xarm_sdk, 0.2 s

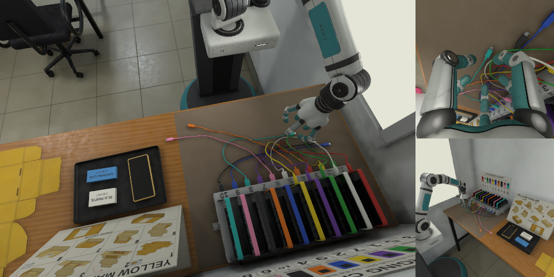R 589 138 901, -5 -17 -98, 88 -47 4, 61, tips 0 -39 147, 37 -12 147, 23 31 146, -22 31 146, -37 -12 146. Base. Camera 866 -228 1599, -39 5 -92, 18 98 -2
arm.set_servo_cartesian([588.9, 138.3, 901.0, 177.6, 9.8, 61.4])
arm.set_gripper_position(329)
arm.move_thumb(0.0, -38.8, 146.8)
arm.move_index(36.9, -11.7, 146.9)
arm.move_middle(22.7, 31.3, 146.4)
arm.move_ring(-22.5, 31.1, 146.5)
arm.move_little(-36.7, -12.2, 146.3)
base.move(0.0, 0.0, 0.0)

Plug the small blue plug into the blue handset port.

arm.set_servo_cartesian([580.5, 125.8, 894.2, 177.4, 12.3, 53.8])
arm.set_gripper_position(328)
arm.move_thumb(0.0, -38.1, 146.8)
arm.move_index(36.4, -11.8, 146.8)
arm.move_middle(22.7, 31.4, 146.3)
arm.move_ring(-22.5, 31.3, 146.4)
arm.move_little(-36.3, -11.5, 146.2)
base.move(0.0, 0.2, 0.0)
